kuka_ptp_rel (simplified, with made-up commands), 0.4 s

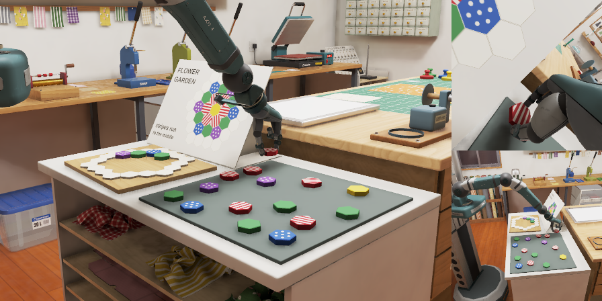R joints -17 74 65 1 -4, 743 216 56, 5 -2 -100, 94 33 4, 24, tips 15 20 124, 15 74 125, 6 44 65. Torso joints 748. Base. Camera 137 -961 399, 36 90 -25, 92 -38 -1

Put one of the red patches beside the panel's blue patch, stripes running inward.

PTP_REL {A1 -1.66, A2 -9.84, A3 23.60, A4 -14.19, A5 -0.09}
GRIP(9.3)
